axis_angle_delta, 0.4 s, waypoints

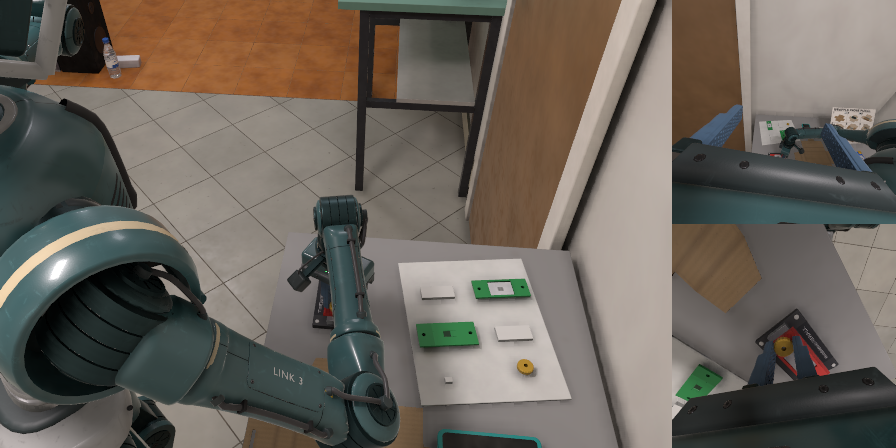R 409 -111 45, 0 0 -100, -34 94 0, 25. L 307 176 597, 57 -78 -23, -81 -58 -5, 110. Base. Camera 6 -604 864, 45 55 -70, 78 -63 0

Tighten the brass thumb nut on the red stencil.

right position: 0.1 -0.1 0.0; rotation: 0.00 0.00 -1.00 42.1; gripper: 1.2
left position: 0.0 0.0 0.0
base: 0.0 0.0 0.0
